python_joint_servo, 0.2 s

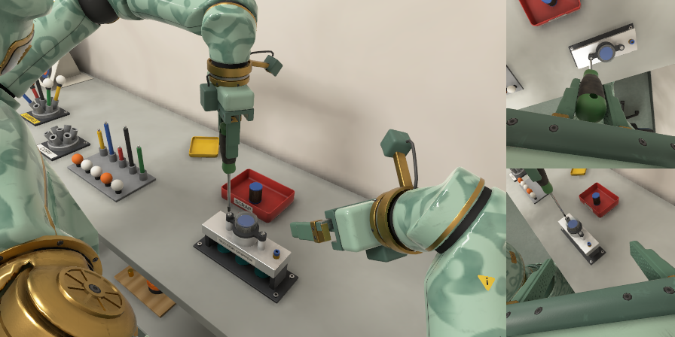R joints 50 75 -19 119 -89 88 -57, 431 -260 269, 25 71 -66, 94 -33 0, 110. L joints 130 8 -98 89 -93 106 24, 425 -24 281, 0 0 -100, -36 -93 0, 32. Torso joints 300. Base. Camera 80 -455 614, 57 60 -57, 75 -66 5
right.servo_j([0.879, 1.302, -0.327, 2.079, -1.560, 1.544, -0.987])
right.gripper.move(0.110)
left.servo_j([2.265, 0.131, -1.707, 1.558, -1.621, 1.856, 0.419])
left.gripper.move(0.032)
torso.move(0.300)
base.move(0.000, 0.000, 0.000)

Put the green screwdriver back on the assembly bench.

right.servo_j([0.879, 1.302, -0.328, 2.079, -1.561, 1.545, -0.987])
left.servo_j([2.260, 0.126, -1.700, 1.551, -1.627, 1.863, 0.862])
left.gripper.move(0.022)
